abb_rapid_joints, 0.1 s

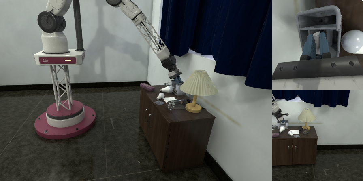R joints -74 30 69 41 120 -17 -55, 349 976 513, 38 42 -82, 15 -91 -39, 13. Camera 1473 351 928, -90 21 -38, 21 98 4
MoveAbsJ [-74.0,29.8,69.2,40.9,119.6,-16.8,-55.0], vmax, fine, tool0;
g_MoveTo 12.7;

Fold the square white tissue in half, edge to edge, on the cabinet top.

MoveAbsJ [-73.8,28.2,69.3,42.5,119.5,-16.7,-55.1], vmax, fine, tool0;
